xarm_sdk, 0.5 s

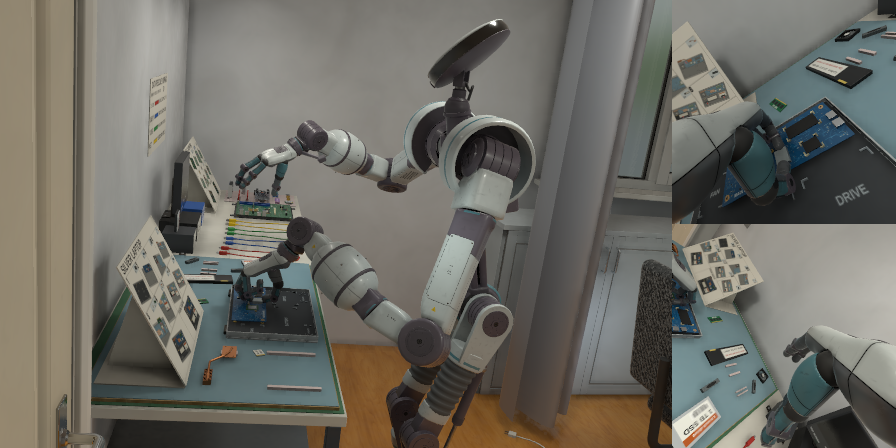R 567 -374 277, 38 -12 -92, 81 52 27, 119, tips 21 -14 152, 33 129 154, 9 130 155. L 569 26 29, -1 -3 -100, -100 4 1, 11, tips 25 -37 133, 26 -80 135, 9 -56 78. Base. Camera 702 1826 751, -18 -95 -25, -98 15 11
right.set_servo_cartesian([566.5, -374.4, 276.5, 163.4, 16.9, 117.5])
right.set_gripper_position(850)
right.move_thumb(21.4, -13.7, 151.9)
right.move_index(33.4, 129.4, 153.7)
right.move_middle(9.0, 130.2, 154.5)
left.set_servo_cartesian([569.2, 26.2, 29.2, 179.4, -1.5, -92.4])
left.set_gripper_position(75)
left.move_thumb(24.6, -37.0, 133.1)
left.move_index(26.3, -79.6, 134.9)
left.move_middle(8.7, -56.4, 78.3)
base.move(0.0, 0.0, 0.0)

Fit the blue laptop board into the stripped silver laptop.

right.set_servo_cartesian([566.6, -374.7, 276.4, 163.4, 16.9, 117.5])
right.move_thumb(21.2, -13.5, 151.9)
right.move_middle(8.4, 130.2, 154.5)
left.set_servo_cartesian([569.6, 25.1, 22.8, 179.5, -1.6, -92.4])
left.set_gripper_position(0)
left.move_thumb(26.3, -52.8, 125.7)
left.move_index(29.1, -63.8, 127.3)
left.move_middle(8.7, -56.4, 78.2)
base.move(0.1, -0.1, 0.0)
